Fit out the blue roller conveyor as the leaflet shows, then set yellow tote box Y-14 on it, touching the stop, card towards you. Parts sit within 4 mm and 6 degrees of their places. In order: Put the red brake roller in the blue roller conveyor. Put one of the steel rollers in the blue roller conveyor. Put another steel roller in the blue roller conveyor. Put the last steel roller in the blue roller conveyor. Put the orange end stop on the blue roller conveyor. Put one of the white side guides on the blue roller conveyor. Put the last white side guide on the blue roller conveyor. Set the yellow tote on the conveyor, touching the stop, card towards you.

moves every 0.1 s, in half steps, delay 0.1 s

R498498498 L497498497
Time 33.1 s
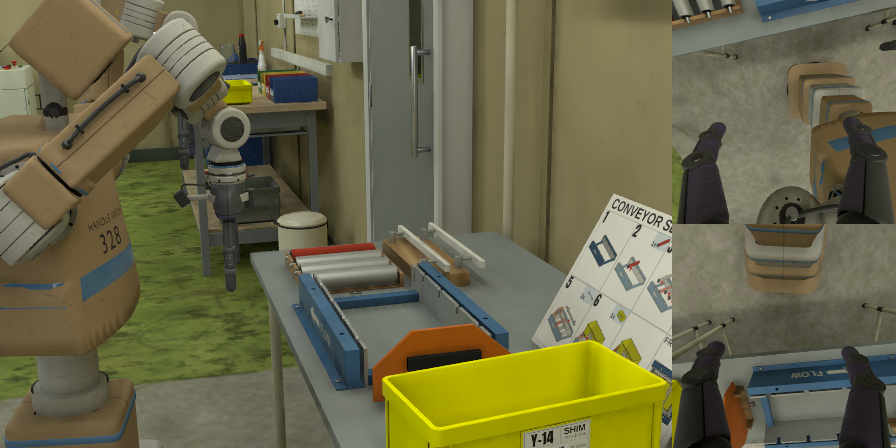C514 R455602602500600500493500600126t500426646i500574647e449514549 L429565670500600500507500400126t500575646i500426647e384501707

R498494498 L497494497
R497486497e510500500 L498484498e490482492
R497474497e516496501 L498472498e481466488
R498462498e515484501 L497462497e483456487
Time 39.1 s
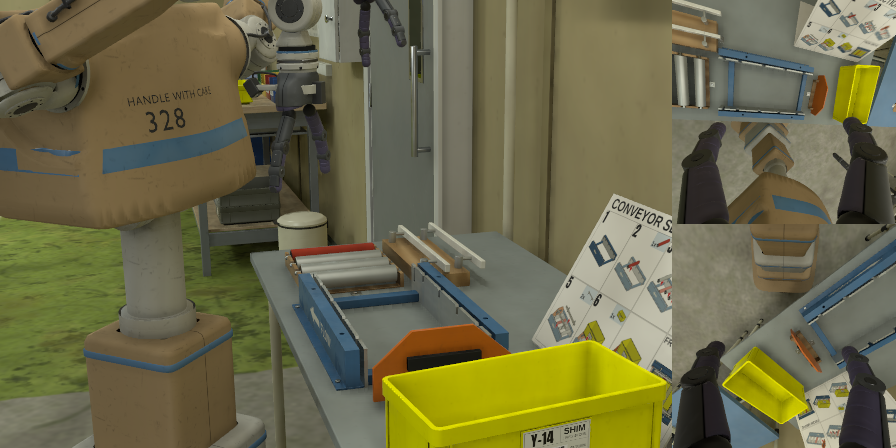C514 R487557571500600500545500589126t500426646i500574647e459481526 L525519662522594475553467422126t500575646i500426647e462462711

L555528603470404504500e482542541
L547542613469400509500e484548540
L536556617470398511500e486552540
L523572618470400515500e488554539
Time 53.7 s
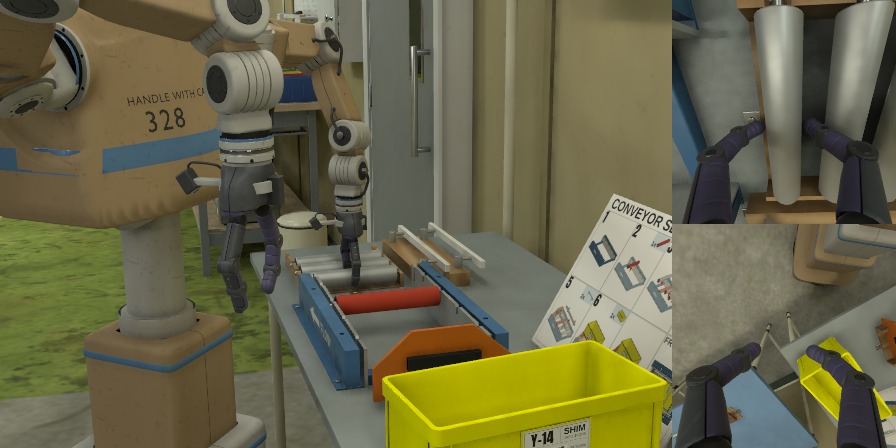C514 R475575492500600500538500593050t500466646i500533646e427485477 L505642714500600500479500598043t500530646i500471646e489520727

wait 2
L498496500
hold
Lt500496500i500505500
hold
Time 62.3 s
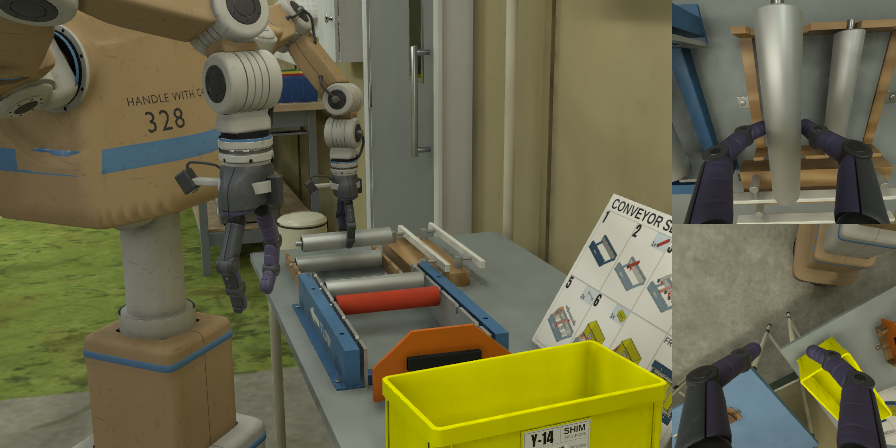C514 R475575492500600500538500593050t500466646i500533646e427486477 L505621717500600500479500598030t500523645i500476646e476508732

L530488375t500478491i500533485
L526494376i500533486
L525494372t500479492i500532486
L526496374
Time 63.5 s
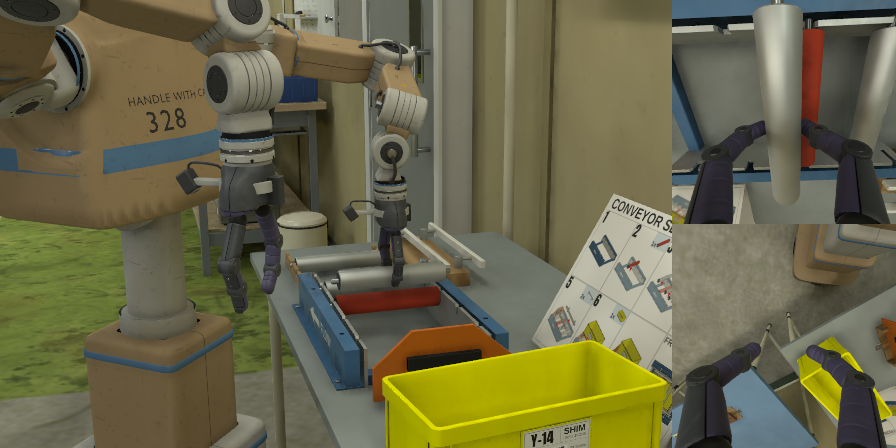C514 R475575492500600500538500593050t500466646i500533646e427486477 L524620640500600500479500598031t500523645i500476646e526528688

L509530447
L502520479
hold
Lt500480493i500530487
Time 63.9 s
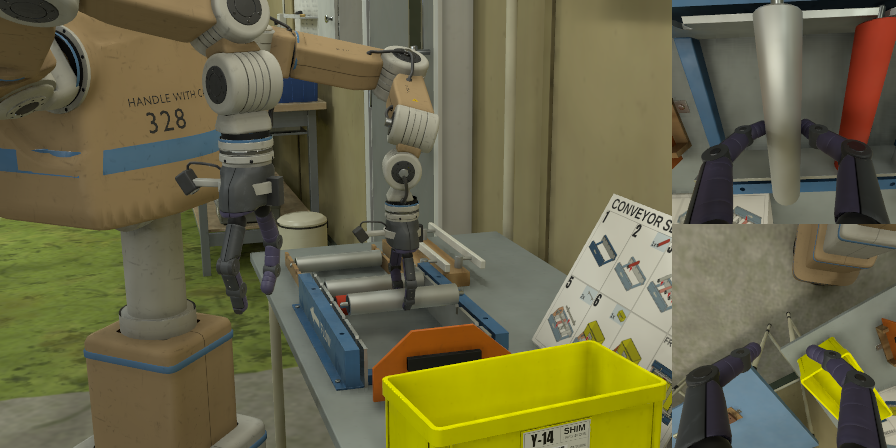C514 R475575491500600500538500593050t500466646i500533646e426486477 L527626627500600501479499598031t500523645i500476646e529531674

hold
hold
hold
Lt500481493i500529488
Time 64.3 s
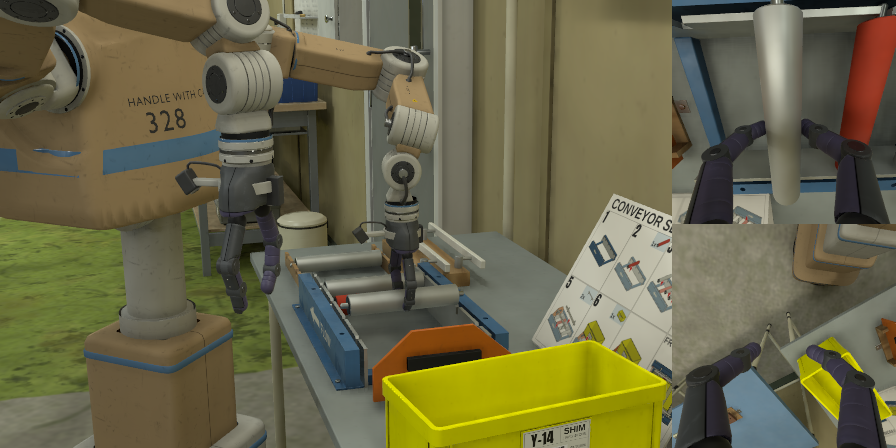C514 R475575491500600500538500593050t500466646i500533646e426486477 L527626627500600500479500598031t500524645i500476646e529531674

L497494503t500482493i500528489
Li500527489
hold
Lt500482494
hold
L498500500
L496510501
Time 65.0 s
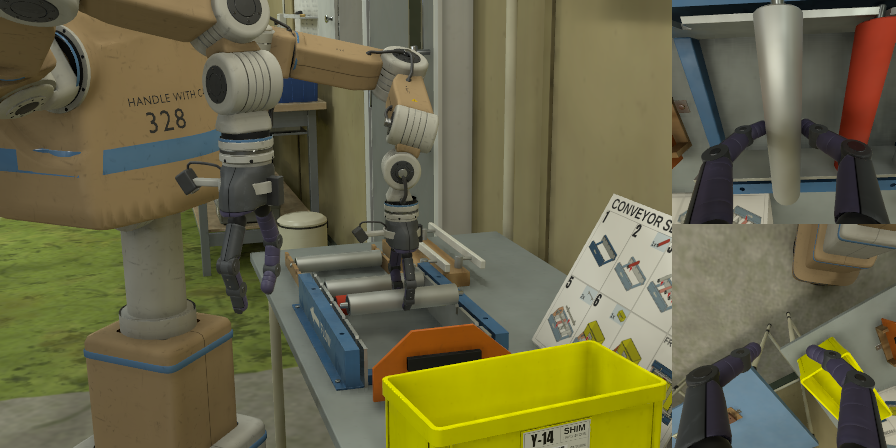C514 R475575492500600500538500593050t500466646i500533646e426486477 L527626627500600500479500598031t500524646i500476646e529531674

L496520501
L498524500t500483494i500526490
L498524500i500525490
L498524502t500484494i500525491
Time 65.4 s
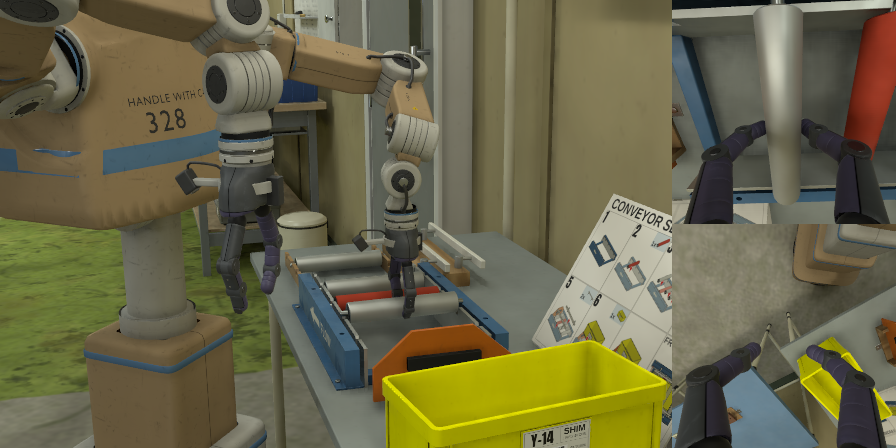C514 R475575492500600500538500593050t500466646i500533646e426486477 L527630627500600500479500598031t500524646i500476646e529534674

L498518500
hold
hold
L498498500t500488496i500519494
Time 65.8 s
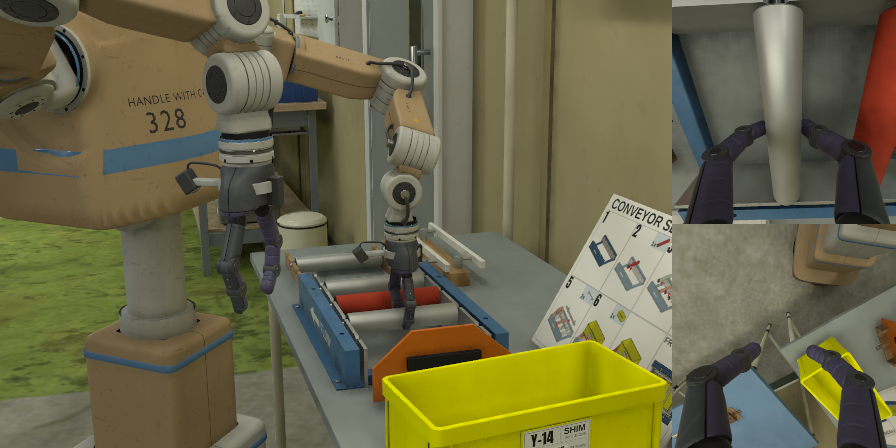C514 R475575492500600500538500593050t500466646i500533646e426486477 L527635627500600500479500598031t500524646i500476646e528536673

Lt500496499i500507498
Lt500501500i500499500
Lt500503500i500497500
Lt500504500i500496500
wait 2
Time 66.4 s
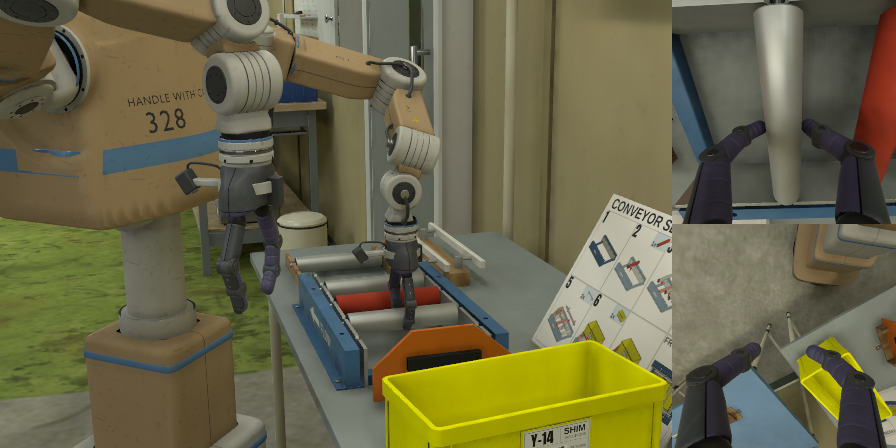C514 R475575491500600500538500593050t500466646i500533646e426486477 L527635627500600500479500598039t500528646i500473646e528536673

Lt500501500
L498492500t500501500i500499500
L498466500t500501500
L497440507
L488432541t500501500
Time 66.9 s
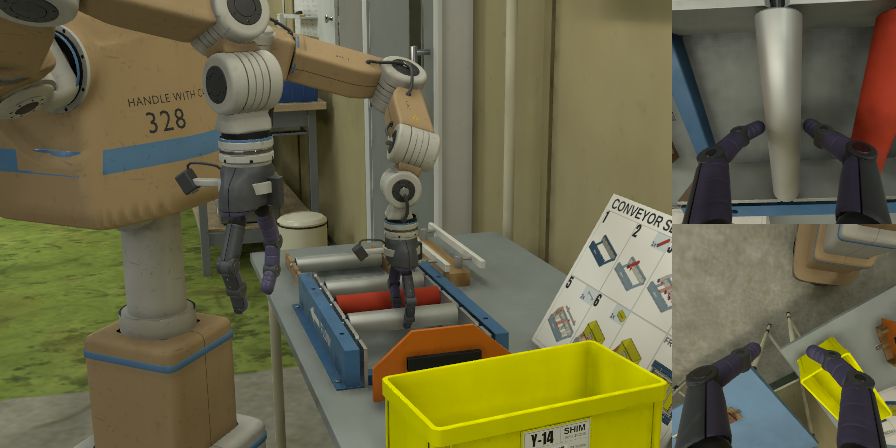C514 R475575492500600500538500593050t500466646i500533646e426486477 L527632627500600500479500598042t500530646i500471646e528535674

L480438578
L472458608
L469480621e456472610
L468494626
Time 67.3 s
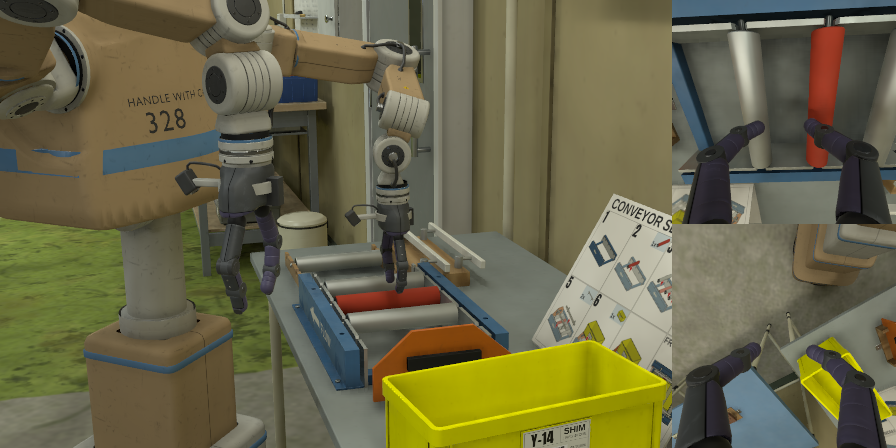C514 R475575492500600500538500593050t500466646i500533646e426486477 L523620645501600500479501598043t500530646i500471646e522526696

L468498626
L468498628
L469498623
L468498626
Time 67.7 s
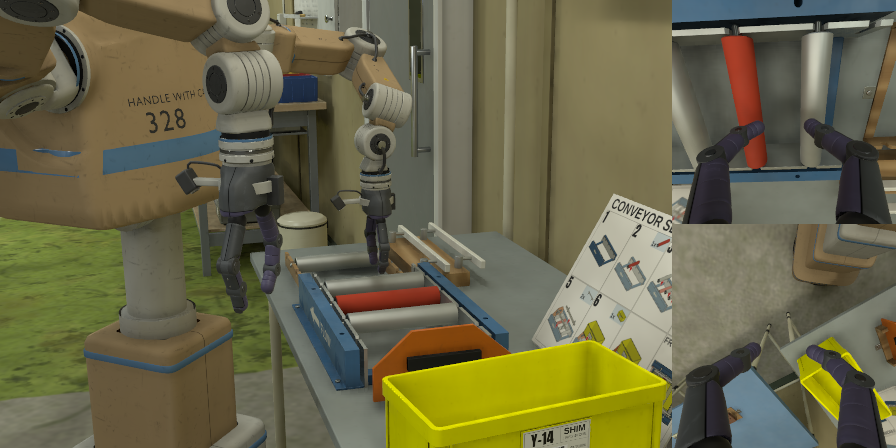C514 R475575492500600500538500593050t500466646i500533646e426486477 L517620668500600500479501598043t500530646i500471646e509522714

L468496626
L467496624
L467498624
L469498621e415476524
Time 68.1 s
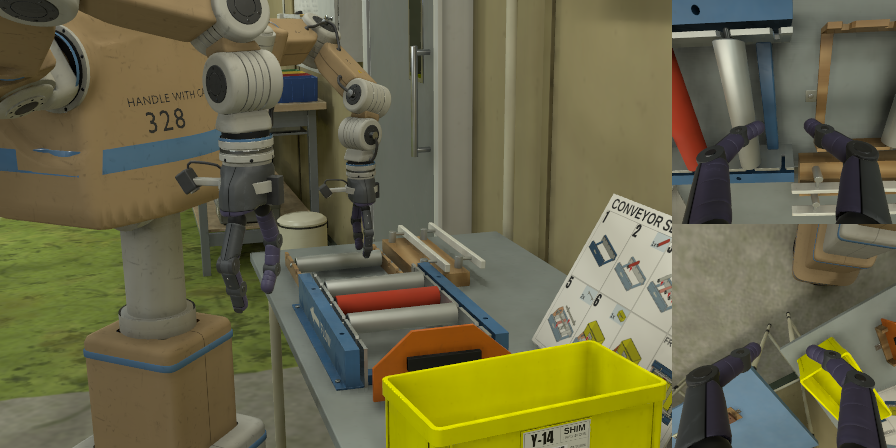C514 R475575492500600500538500593050t500466646i500533646e427486477 L511620695500600500479500598043t500530646i500471646e485515729

L469498623e424482517
L467500624e441482509
L467504624e456484505
L470516617e478498503
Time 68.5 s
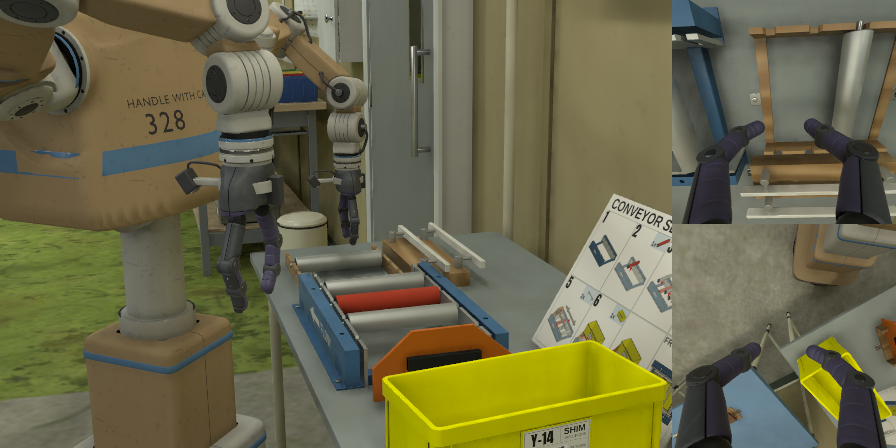C514 R475575492500600500538500593050t500466646i500533646e427486477 L503620725500600499479500598043t500530646i500471646e466509733

L473532604
L481544574
L488544539
L495528513
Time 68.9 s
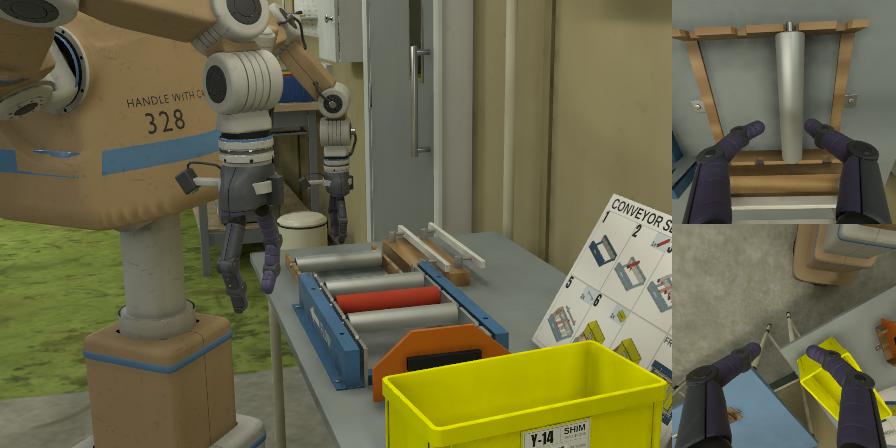C514 R475575492500600500538500593050t500466646i500533646e427486477 L499627744500600499479501598043t500530646i500471646e468511733

L497508503
hold
hold
hold
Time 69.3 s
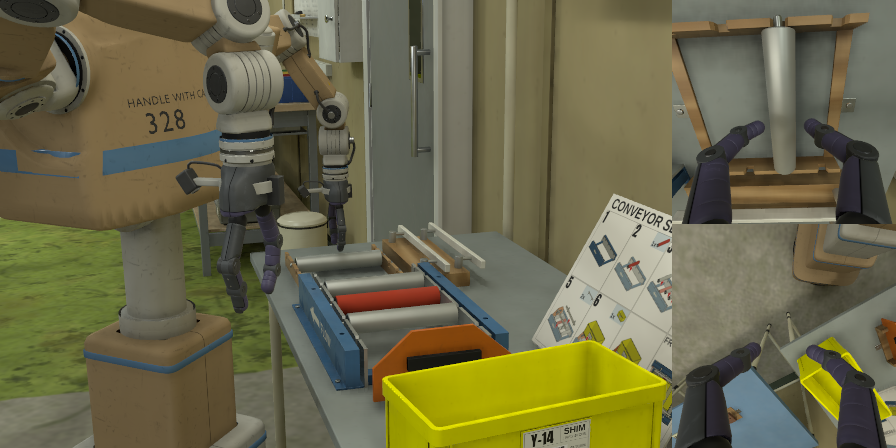C514 R475575492500600500538500593050t500466646i500533646e427486477 L498631746500600500479500598043t500530646i500471646e470514733

hold
L500498498
L499498496
hold
L498496498
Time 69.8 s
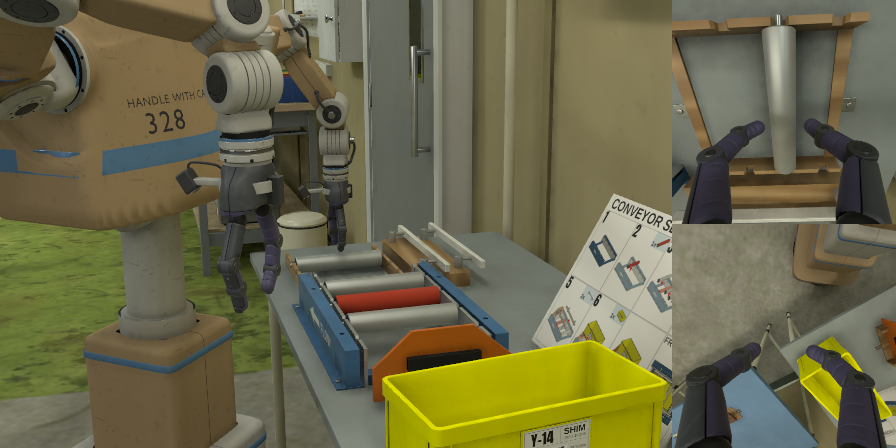C514 R475575492500600500538500593050t500466646i500533646e427486477 L499631746500600500479500598043t500530646i500471646e470514733

hold
hold
L498520498
L500542500
L503546503502500500500e580516483
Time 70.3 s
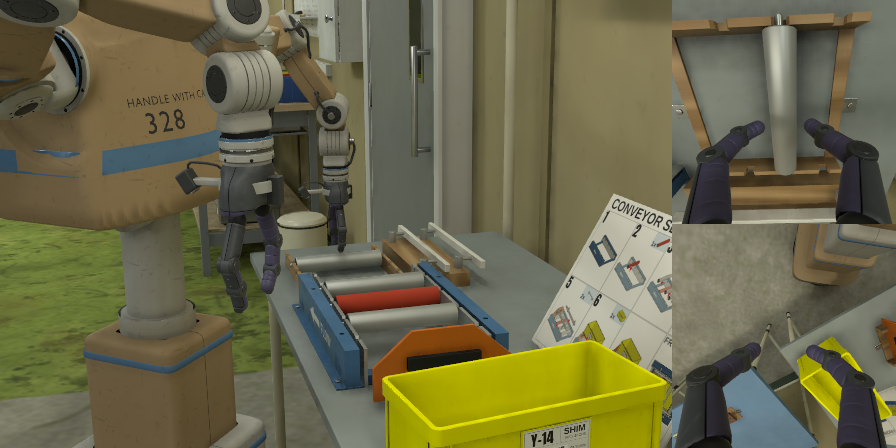C514 R475575492500600500538500593050t500466646i500533646e427486477 L498633745500600500479500598043t500530646i500471646e471515733

L500540502e598512473
L492526493500500500500e565512478
L492508493
hold
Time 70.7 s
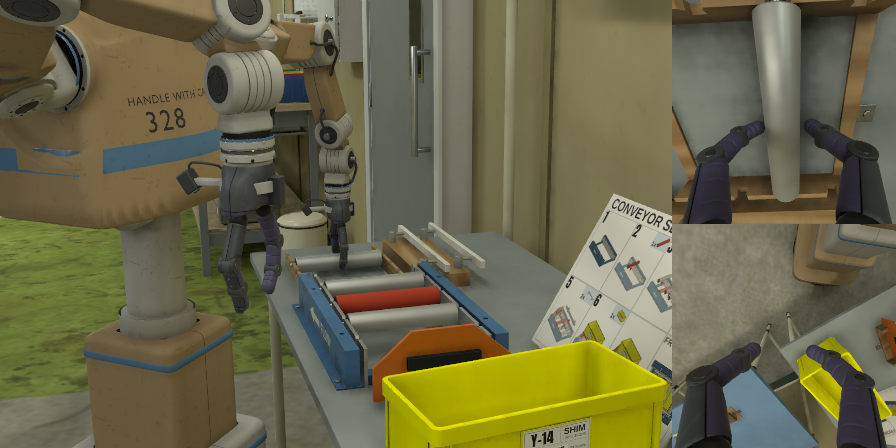C514 R476575492500600500538500593050t500466646i500533646e427486477 L499642746500600500479500598043t500530646i500471646e487518728

hold
Lt500495500i500505500
hold
hold
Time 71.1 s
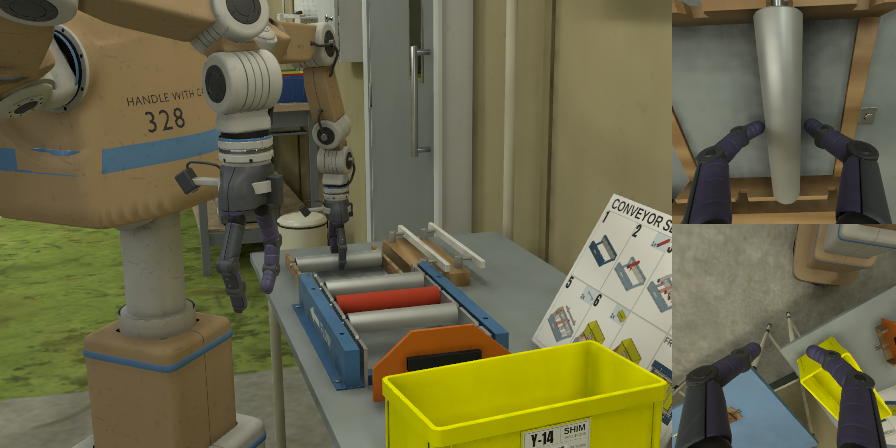C514 R475575492500600500538500593050t500466646i500533646e427486477 L499642745500600500479500598039t500528646i500473646e487518728

Lt500498499i500504499
Lt500485495i500522492
Lt500473489i500539481
L498492500t500467484i500546473
L498468498t500469485i500544475
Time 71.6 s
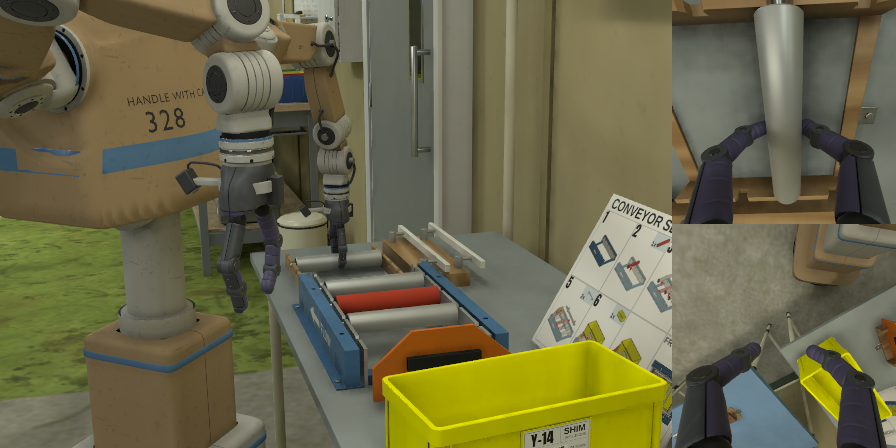C514 R475575492500600500538500593050t500466646i500533646e427486477 L499642745500600500479500598031t500524645i500476646e487518728

Re502500502 L497438495t500469486i500542477e452452516
L501410475t500472488i500541479
L510398451t500473488i500539480
L519420418t500474489i500538481
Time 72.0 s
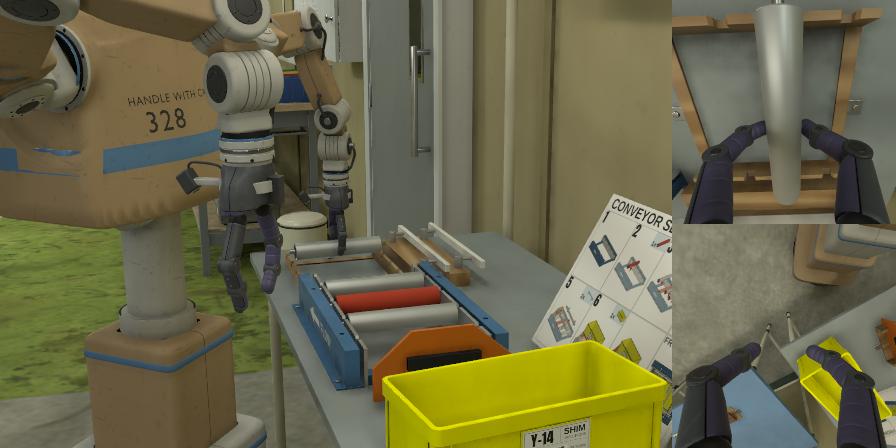C514 R475575492500600500538500593050t500466646i500533646e427486477 L499631743500600500478500598030t500524645i500477646e478509731

L526448392i500537482
L527474380t500475490
L526488376i500536483
L526494374
